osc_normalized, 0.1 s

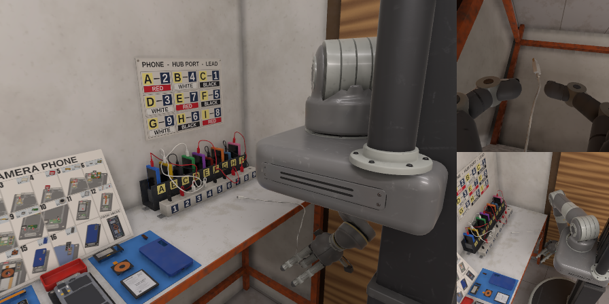R 290 -316 577, 65 -17 -74, 11 99 -12, 27, tips 0 -26 158, 30 125 157, 0 24 160, -30 122 159. Base. Camera -153 535 1267, 68 -68 -27, -72 -70 -4

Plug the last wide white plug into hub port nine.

[0.001, -0.005, -0.007, -0.055, 0.014, 0.095, 0.65, 0.000, 0.000, 0.000, 0.000, 0.000, 0.000, 0.000, 0.000, 0.000, 0.000, 0.000, 0.000, 0.000, 0.000, 0.000]
